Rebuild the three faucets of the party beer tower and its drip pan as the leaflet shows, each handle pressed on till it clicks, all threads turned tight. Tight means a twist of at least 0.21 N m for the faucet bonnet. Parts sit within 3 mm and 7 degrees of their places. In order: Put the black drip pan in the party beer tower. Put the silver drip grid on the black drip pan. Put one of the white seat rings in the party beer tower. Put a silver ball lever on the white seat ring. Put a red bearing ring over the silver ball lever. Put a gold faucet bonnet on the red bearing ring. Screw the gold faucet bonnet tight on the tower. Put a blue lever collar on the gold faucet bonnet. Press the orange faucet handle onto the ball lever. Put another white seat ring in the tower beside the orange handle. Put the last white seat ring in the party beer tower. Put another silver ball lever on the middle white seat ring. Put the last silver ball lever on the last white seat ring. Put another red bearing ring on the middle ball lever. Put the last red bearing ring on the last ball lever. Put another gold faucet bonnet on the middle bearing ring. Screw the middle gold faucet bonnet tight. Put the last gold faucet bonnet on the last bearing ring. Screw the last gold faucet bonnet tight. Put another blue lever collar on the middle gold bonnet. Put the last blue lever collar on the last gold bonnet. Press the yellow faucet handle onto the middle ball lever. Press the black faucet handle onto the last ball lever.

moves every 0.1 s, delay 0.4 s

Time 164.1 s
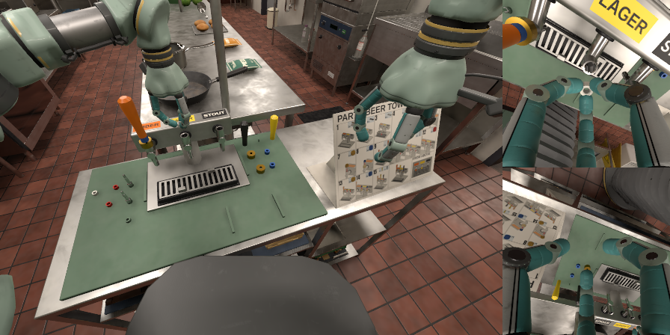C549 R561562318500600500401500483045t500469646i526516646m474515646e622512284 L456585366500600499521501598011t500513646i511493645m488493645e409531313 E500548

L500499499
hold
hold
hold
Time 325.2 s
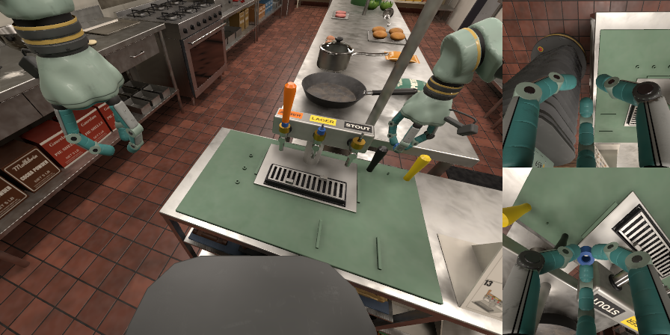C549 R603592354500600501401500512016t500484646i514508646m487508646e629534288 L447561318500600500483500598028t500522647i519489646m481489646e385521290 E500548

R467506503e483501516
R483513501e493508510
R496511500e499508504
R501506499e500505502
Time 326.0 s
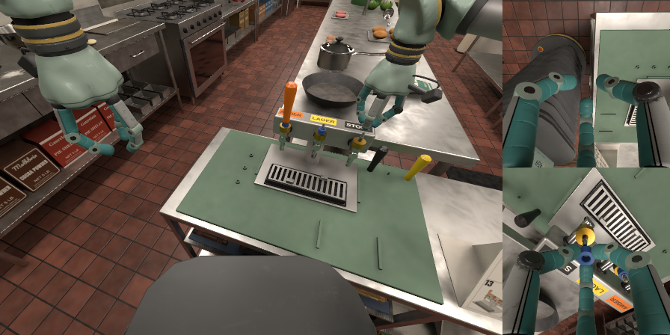C549 R578579358501600500400501510016t500484646i514508646m487508646e617525298 L447561318500600500483500598028t500522647i519489646m481489646e386521290 E500548

R500501499
R500503498
R501505498
R500506498
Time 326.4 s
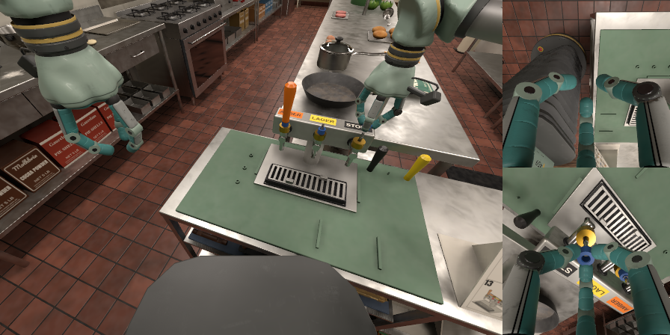C549 R579580358500600500400500510016t500484646i513508646m486507646e617525298 L447561318500600500483500598028t500522647i519489646m481489646e385521290 E500548

R500506499
R500506499
R500506499
R500506499
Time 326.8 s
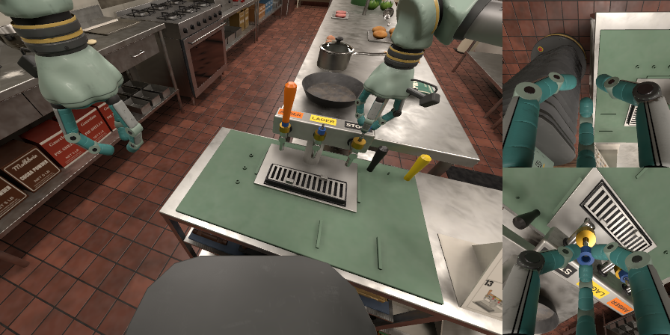C549 R579581357500600500400500510016t500484646i513508646m486507646e617526298 L447561318500600500483500598028t500522647i519489646m481489646e385521290 E500548

R500505499
R500505499
R500505498
R500506498
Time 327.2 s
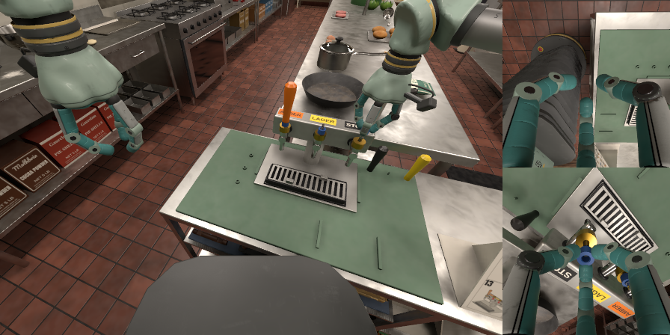C549 R579584358500600500400500510016t500484646i513508646m486507646e618527298 L447561318500600500483500598028t500522647i519489646m481489646e385521290 E500548

R500506498
R499506499
R499505499i492494496m509495496
R500505499
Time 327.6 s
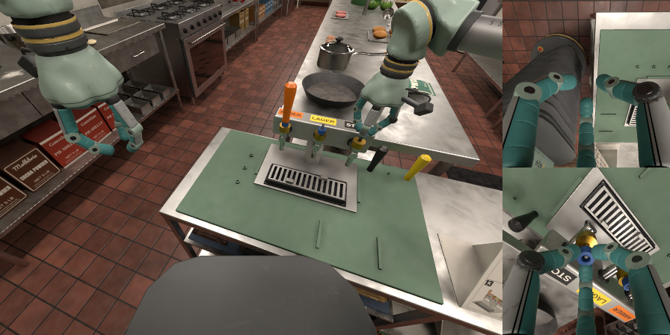C549 R579586358500600500400500510016t500484646i513508646m486507646e618528299 L447561318500600500483500598028t500522647i519489646m481489646e385521290 E500548

R500505499
R500506498
hold
hold
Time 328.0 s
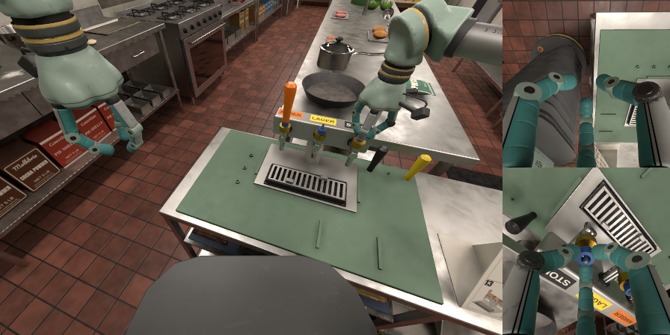C549 R579588358500600500400500510016t500484646i513508646m486507646e618530299 L447561318500600500483500598028t500522647i519489646m481489646e385521290 E500548

hold
hold
Rt500506497i494496497m506496497
R500500499500498500500t500502499i498499499m502499499
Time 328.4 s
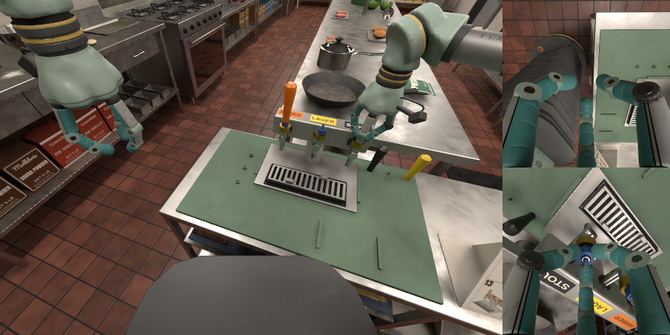C549 R579590357500600500400500509016t500484646i514507646m487508646e619531299 L447561318500600500483500598028t500522647i519489646m481489646e385521290 E500548

Rt500499500i501500500m499500500
R500500499500497500500t500498500i502501500m498501500
R500499499500497500500t500497500i503501500m497502500
R500498499500497500500t500496500i504502500m496502500
R500489499t500489500i510506500m490506500
R501477498500497500500
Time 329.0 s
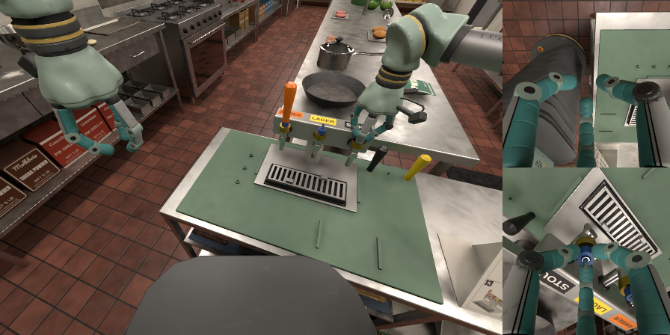C549 R579591358500600500400500508017t500483646i514508646m486508646e619531299 L447561318500600500483500598028t500522647i519489646m481489646e385521290 E500548

R504460497500484500500
R510448495500468500500
R521449492500452500500t500499501e499466484
R532457488500444500500i501501501e505470479
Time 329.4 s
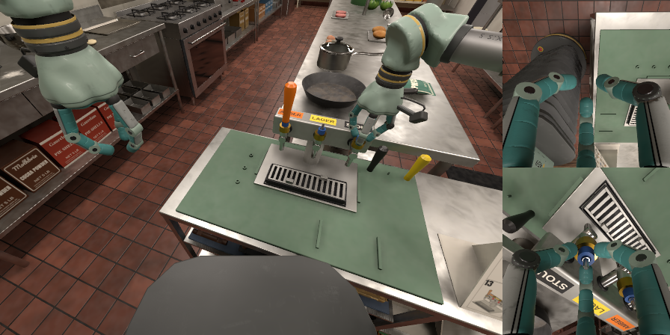C549 R579590357500600500400500505027t500478646i519510646m481510646e618531299 L447561318500600500483500598028t500522647i519489646m481489646e385521290 E500548

R542470487500440500500
R548479488500438500500
R552489490500438500500
R553498493500438500500
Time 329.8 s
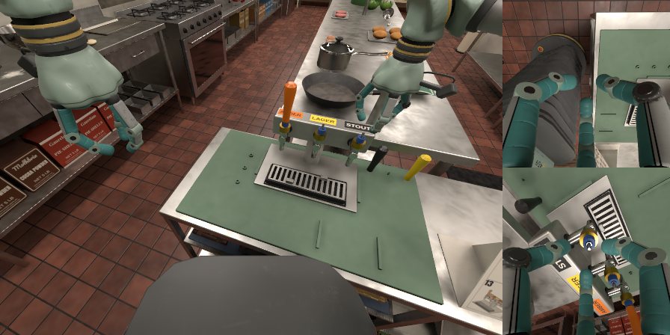C549 R582575356500600500403500475043t500470646i525514646m475514646e618522296 L447561318500600500483500598028t500522647i519489646m481489646e386521290 E500548

R553506496500438500500
R552513499500437500500
R551518502500435499500
R549525505500434499500
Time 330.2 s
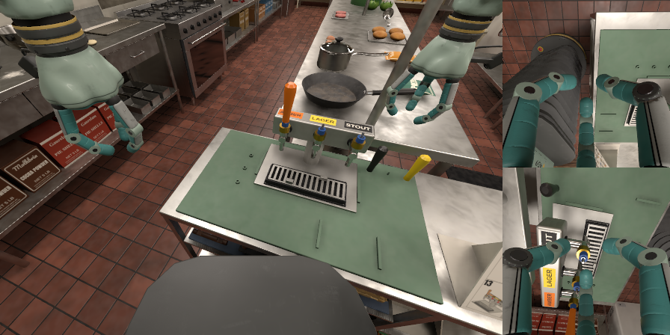C549 R597567353500600500443500418044t500470647i526515647m474514646e623516287 L447561318500600500483500598028t500522647i519489646m481489646e385521290 E500548

R547530508500433499500
R544535511500432500500
R541538513501432500500
R536541515501433500500
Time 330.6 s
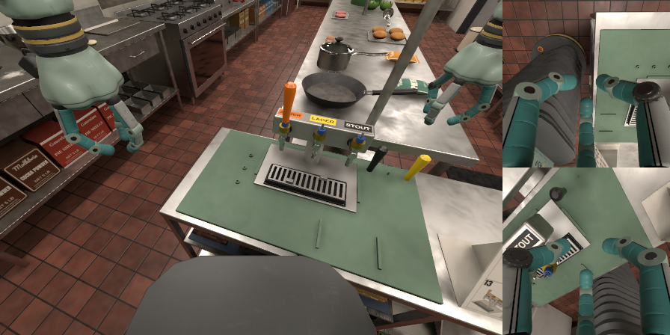C549 R615571353499600500514500401044t500470647i526515647m474514646e627519283 L447561318500600500483500598028t500522647i519489646m481489646e385521290 E500548

R532543516501434500500
R526544517501435499500
R521545516501437499500e488537527
R515540512501448499500e490535522
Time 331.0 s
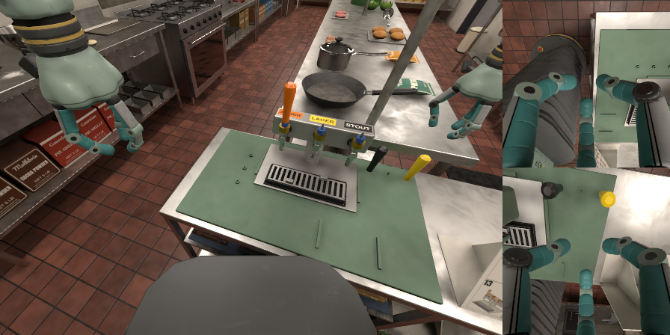C549 R631583356499600499580500441044t500470647i526515647m474514646e628525286 L447561318500600500483500598028t500522647i519489646m481489646e385521290 E500548

R508532506500467500500
R503519501501484500500
R499509499
hold
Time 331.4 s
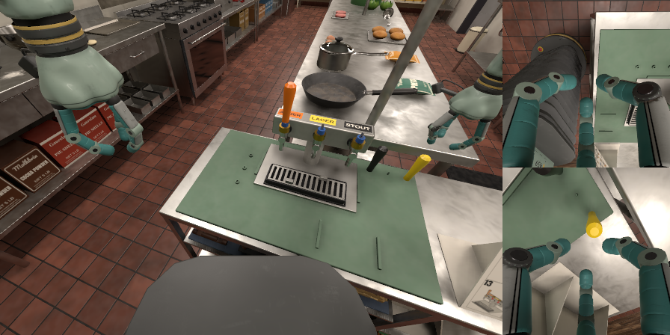C549 R641598362500600499599500513044t500470647i526515647m474514646e625535294 L447561318500600500483500598028t500522647i519489646m481489646e385521290 E500548

hold
R499498498
hold
hold
